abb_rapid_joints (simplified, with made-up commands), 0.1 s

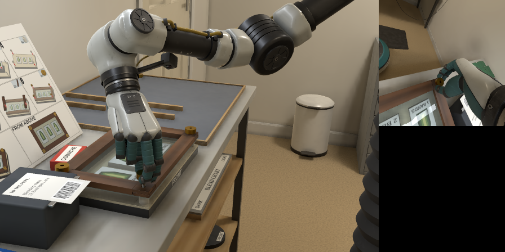R joints 41 33 61 62 -95 -74, 528 -410 81, 0 0 -100, 43 90 0, 18, tips 15 30 125, 24 63 126, 6 62 125, -10 43 56, -22 42 51. Torso joints 389. Base. Camera 1056 69 434, -76 -55 -35, -60 80 3
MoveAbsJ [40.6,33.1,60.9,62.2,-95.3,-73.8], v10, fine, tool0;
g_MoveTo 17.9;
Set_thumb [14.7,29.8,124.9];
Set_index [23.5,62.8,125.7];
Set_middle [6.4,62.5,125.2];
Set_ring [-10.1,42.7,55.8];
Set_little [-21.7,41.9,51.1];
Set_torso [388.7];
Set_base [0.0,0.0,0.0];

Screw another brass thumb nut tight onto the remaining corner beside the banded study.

MoveAbsJ [40.7,33.0,60.6,62.0,-95.2,-74.0], v20, fine, tool0;
g_MoveTo 3.3;
Set_thumb [16.7,42.6,121.7];
Set_index [22.1,53.8,123.0];
Set_middle [6.3,58.7,123.6];
Set_ring [-10.2,42.8,55.6];
Set_little [-21.2,41.5,51.4];
Set_base [-0.1,-0.1,0.0];
